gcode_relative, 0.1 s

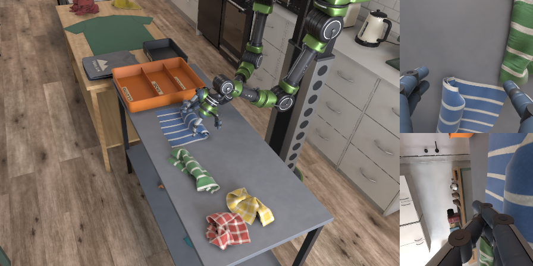R 613 -16 106, 95 1 -31, -31 -1 -95, 0, tips 0 25 141, 12 17 155, -12 17 154. L 590 196 112, 0 0 -100, 99 14 0, 112, tips 0 65 145, 12 -63 147, -12 -64 147. Base. Camera 1146 1202 1083, -35 -67 -65, -91 42 5

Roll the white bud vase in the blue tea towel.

T1 G91 G1 X-7.6 Y0.8 Z0.2
T1 M100 (index) 0.0 0.1 0.9
T2 G91 G1 X0.0 Y0.0 Z0.0 A0.0 B0.0 C0.0 S111.8
